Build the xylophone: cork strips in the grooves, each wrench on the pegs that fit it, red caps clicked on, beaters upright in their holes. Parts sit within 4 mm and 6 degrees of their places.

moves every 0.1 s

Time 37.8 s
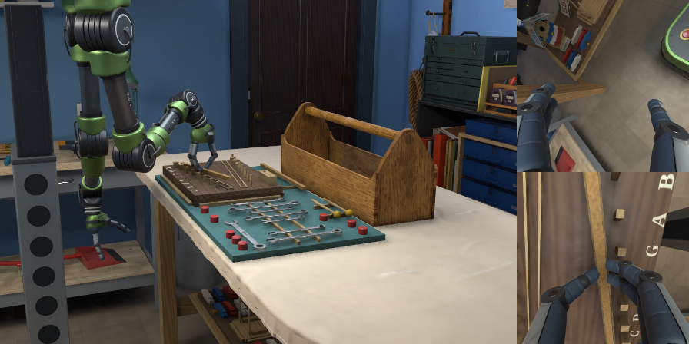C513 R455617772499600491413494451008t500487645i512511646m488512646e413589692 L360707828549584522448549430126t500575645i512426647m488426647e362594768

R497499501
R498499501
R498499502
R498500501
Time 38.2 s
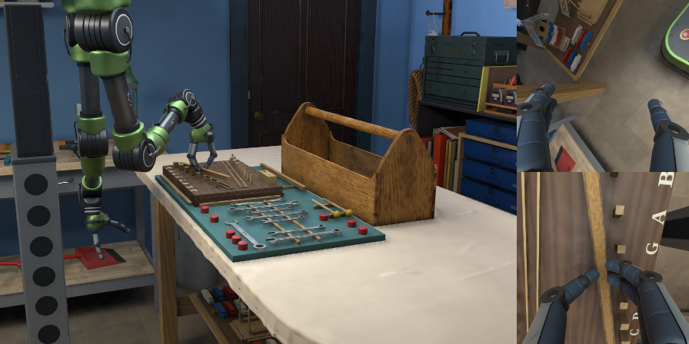C513 R455617773499600491413494451008t500487645i512511646m488512646e413589692 L360707828549584522448549430126t500575645i512426647m488426647e362594768

hold
hold
R500499498
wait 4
R499498498t500511496i500490496m500491497
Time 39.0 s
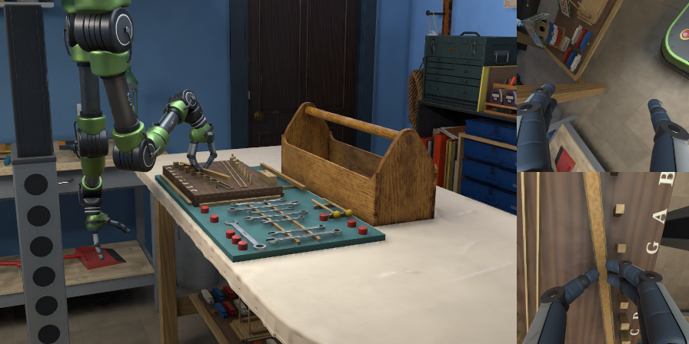C513 R455617773499600491413494451008t500487645i512511646m488512646e413589693 L360707828549584522448549430126t500575645i512426647m488426647e362594768

Rt500504499i500497499m500497499
Rt500499500i500501500m500501500
Rt500498500i500502500m500502500
Rt500497500i500503500m500503500
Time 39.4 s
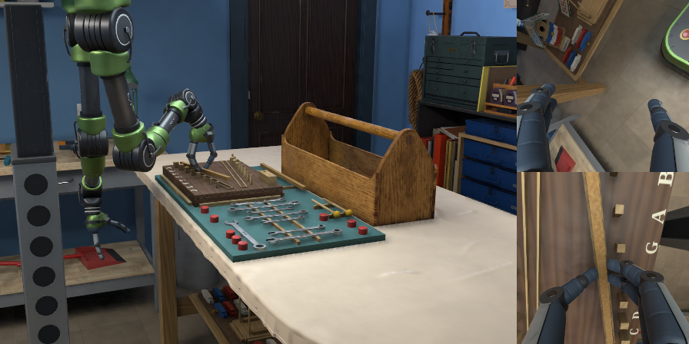C513 R454617773499600491413494451011t500485646i512513647m488513647e413589693 L360707828549584522448549430126t500575645i512426647m488426647e362594768

hold
Ri500501500
Ri500501500
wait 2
R501491499501500500500
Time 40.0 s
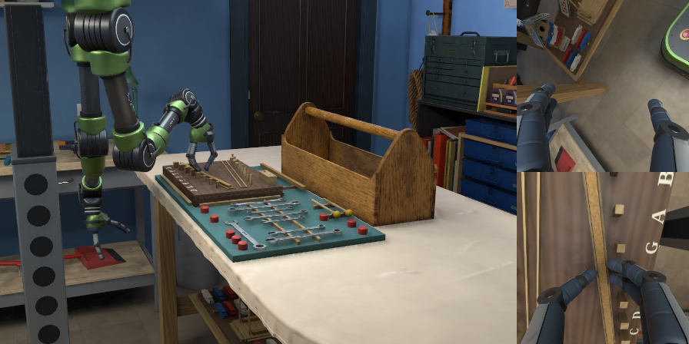C513 R454617773499600491413494451016t500483646i512516647m488516647e413589693 L360707828549584522448549430126t500575645i512426647m488426647e362594768

R504483500
R515479504502501499500
R528480509502502498500t500497500i500503500m500503500
R544483516503503497500
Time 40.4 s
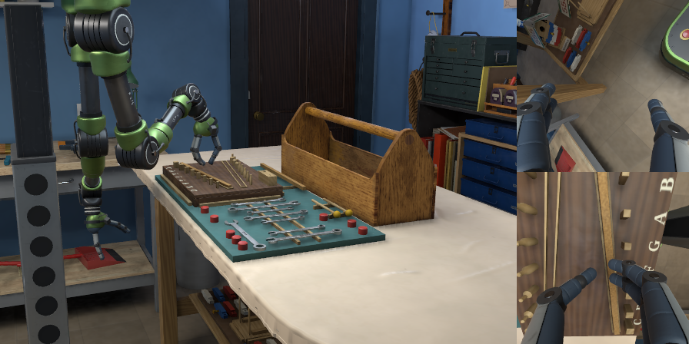C513 R460611775500600492413496451018t500482646i512517647m488517647e414588695 L360707828549584522448549430126t500575645i512426647m488426647e362594768

R557487521504504497500i500503500m500503500
R565490524505504496500
R568493524505504495500
R568496524505504495500
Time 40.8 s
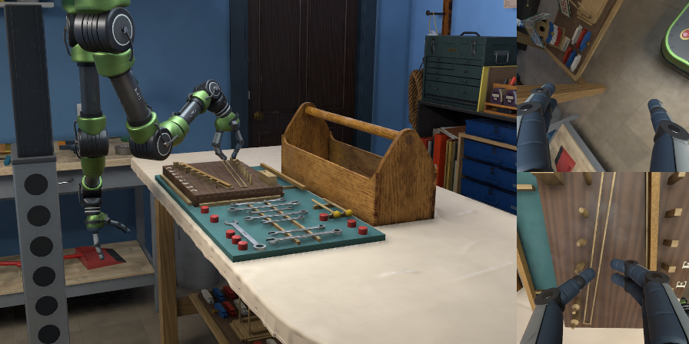C513 R480608783503600497411501455022t500480646i512519647m488519647e423583704 L360707828549584522448549430126t500575645i512426647m488426647e362594768

R568499524505504494500
R568502524505504494500
R568504525505504494500
R567508524505504494500
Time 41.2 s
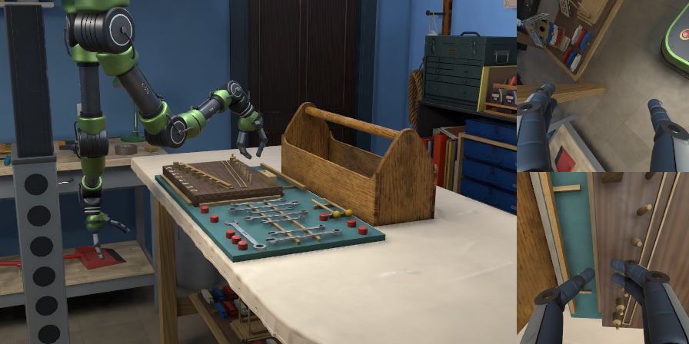C513 R502609791508600501409508460022t500480646i512519647m488519647e433575712 L360707828549584522448549430126t500575645i512426647m488426647e362594768

R564512523505504495500
R554517520505503495500
R543519516504503496500
R528518510
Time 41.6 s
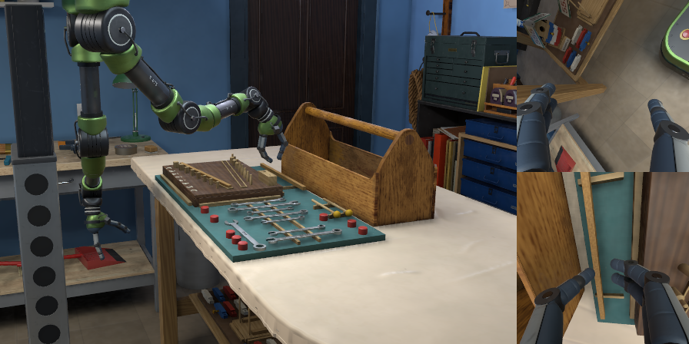C513 R519614798513599505408514463022t500480646i512519647m488519647e443565719 L360707828549584522448549430126t500575645i512426647m488426647e362594768

R516516505502501498500
R507512502
R503508500
R501505499
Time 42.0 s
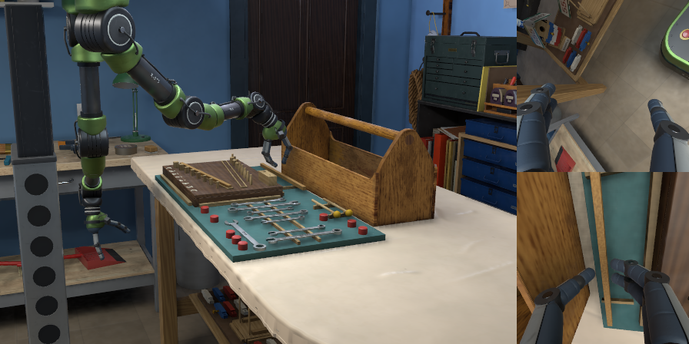C513 R522618799514599506408515464022t500480646i512519647m488519647e445562721 L360707828549584522448549430126t500575645i512426647m488426647e362594768

hold
hold
hold
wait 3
R500507500
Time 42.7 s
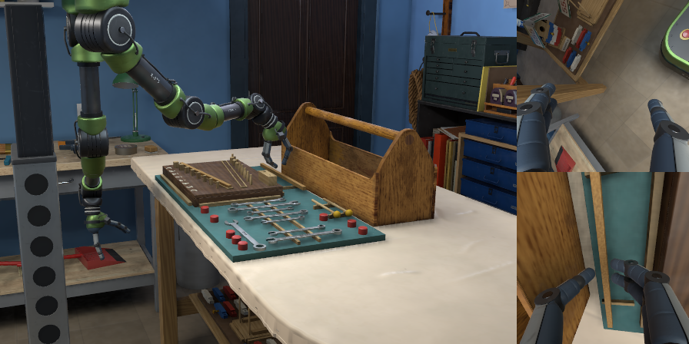C513 R522619799514599506408515464022t500480646i512519647m488519647e446562721 L360707828549584522448549430126t500575645i512426647m488426647e362594768

R500514500
R501520500
R500520500
R500517500
